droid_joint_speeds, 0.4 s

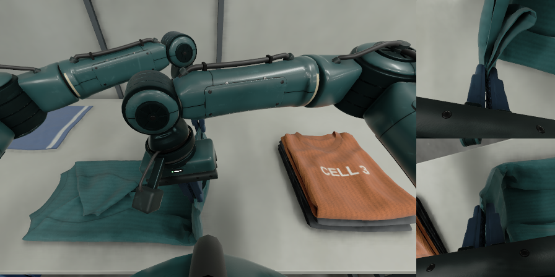R joints 99 4 -89 108 102 -100 104, 301 24 1017, -1 -20 -98, -1 98 -20, 4. L joints 92 19 -84 81 95 -87 61, 512 22 1017, 1 -19 -98, 1 98 -19, 4. Torso joints 399. Base. Head 0 42. Camera 113 0 1334, 74 0 -67, 0 -100 0

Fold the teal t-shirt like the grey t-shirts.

[-0.02, 0.24, -0.01, 0.23, -0.02, 0.00, -0.01, 0.99, 0.00, -0.20, -0.03, -0.14, -0.01, 0.03, 0.05, 0.98, 0.009, 0.000, 0.072, 0.002, 0.00, 0.00]
